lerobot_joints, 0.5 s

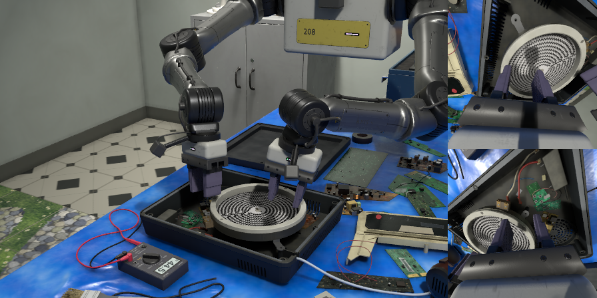R joints 72 13 -83 61 70 -74 -111, 661 -53 101, 16 9 -98, -35 -93 -14, 40. L joints 54 17 -49 72 52 -94 48, 631 117 111, 8 -16 -98, 16 -97 17, 40. Torso joints 270. Camera 1427 479 566, -78 -49 -38, -52 85 -3
{"right_j1.pos": 71.7, "right_j2.pos": 13.0, "right_j3.pos": -82.8, "right_j4.pos": 60.9, "right_j5.pos": 69.7, "right_j6.pos": -73.7, "right_j7.pos": -110.7, "right_grip.pos": 42, "left_j1.pos": 54.2, "left_j2.pos": 17.2, "left_j3.pos": -48.7, "left_j4.pos": 72.4, "left_j5.pos": 52.3, "left_j6.pos": -93.6, "left_j7.pos": 47.8, "left_grip.pos": 43, "t1.pos": 269.8}

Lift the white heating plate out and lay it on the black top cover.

{"right_j1.pos": 74.1, "right_j2.pos": 10.3, "right_j3.pos": -86.9, "right_j4.pos": 61.0, "right_j5.pos": 76.1, "right_j6.pos": -82.4, "right_j7.pos": -129.2, "right_grip.pos": 42, "left_j1.pos": 57.0, "left_j2.pos": 18.4, "left_j3.pos": -54.4, "left_j4.pos": 70.3, "left_j5.pos": 52.1, "left_j6.pos": -99.1, "left_j7.pos": 39.6, "left_grip.pos": 43, "t1.pos": 270.2}
